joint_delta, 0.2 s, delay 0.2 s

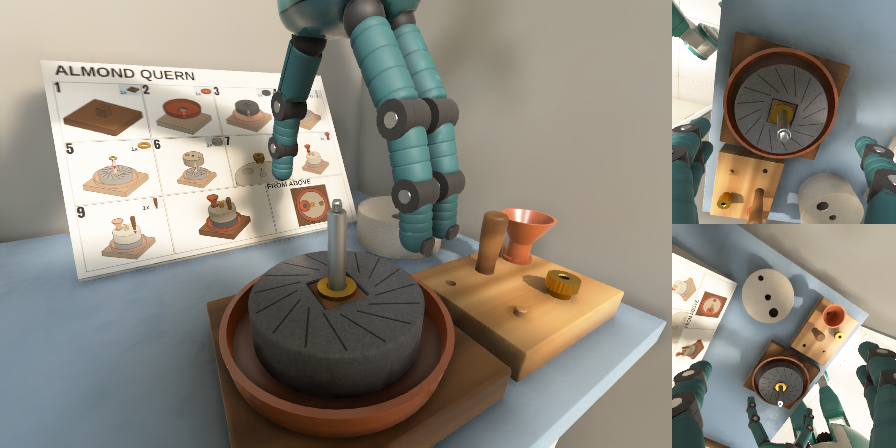R joints 129 36 -77 54 107 -105 158, 575 -47 1121, 0 0 -100, -32 -95 0, 126, tips 0 -75 146, 12 74 147, -12 75 146. L joints 104 45 -65 118 -87 98 144, 386 38 958, 5 2 -100, 67 74 5, 126, tips 0 74 146, 12 -74 147, -12 -73 147. Torso joints 432. Base. Head 8 22. Camera 195 13 1005, 92 13 -37, 14 -99 0

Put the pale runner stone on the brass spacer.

R476496518505471503274500t500500500i500499500m500500500 Lt500501500i500500500m500500500 B500500500
